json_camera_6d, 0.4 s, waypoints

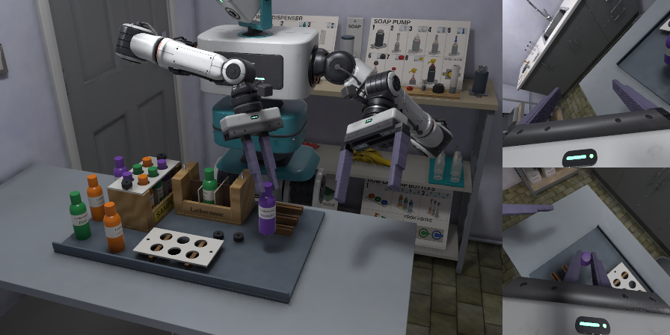R 35 41 1088, 24 97 -3, -90 21 -38, 22. L 228 44 987, -24 87 -44, -60 22 77, 128. Base. Camera 1541, -2 -89 -45
{"right": {"position": [0.035, 0.041, 1.088], "rotation": [0.357, -0.121, -0.926, -0.903, 0.209, -0.375], "gripper": 0.022}, "left": {"position": [0.228, 0.044, 0.987], "rotation": [-0.764, -0.449, -0.464, -0.598, 0.219, 0.771], "gripper": 0.128}, "base": [0.000, 0.000, 0.000]}

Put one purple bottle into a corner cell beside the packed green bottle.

{"right": {"position": [-0.006, -0.041, 1.109], "rotation": [0.446, -0.145, -0.883, -0.846, 0.253, -0.469], "gripper": 0.001}, "left": {"position": [0.228, 0.044, 0.987], "rotation": [-0.761, -0.454, -0.463, -0.597, 0.211, 0.774], "gripper": 0.128}, "base": [0.000, 0.000, 0.000]}
